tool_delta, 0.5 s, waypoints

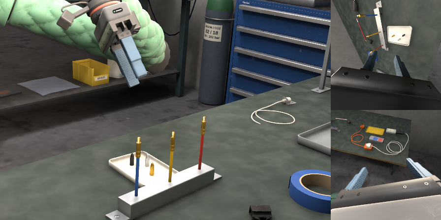R -857 63 497, 64 63 -43, -39 -22 -90, 110. L -39 246 858, 47 79 -40, -25 55 80, 48. Camera 1220, 2 34 94, 100 -6 0

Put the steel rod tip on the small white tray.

done
